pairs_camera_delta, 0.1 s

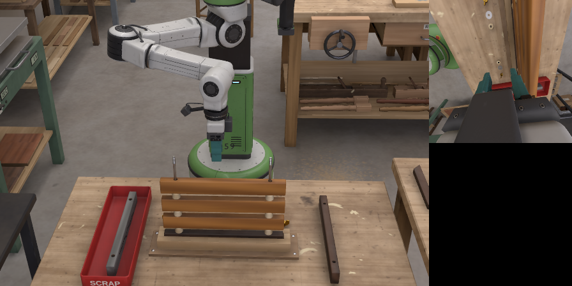R 7 28 1740, 3 85 52, -6 52 -85, 43. Base. Camera 1967, -2 -85 -53

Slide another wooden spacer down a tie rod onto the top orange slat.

position x=-13 y=+22 z=+40 rotation rx=+0.3 ry=+0.1 rz=+0.0 | base forward=+0 left=+0 turn_left=+0.0
